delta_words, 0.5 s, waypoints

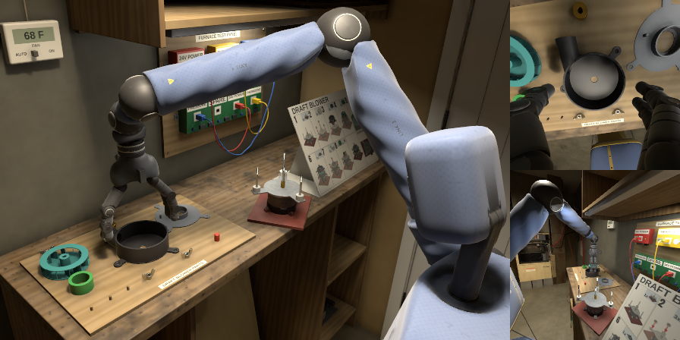R -254 566 899, 5 100 -2, 80 -3 60, 141, tips 0 -83 176, 15 81 178, -15 81 178. Base. Camera 654, 2 42 91, 100 -4 0

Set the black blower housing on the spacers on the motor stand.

R left 3 down 40 away 1 cw 1 open 1t500500500i500500500m500500500 B500500500
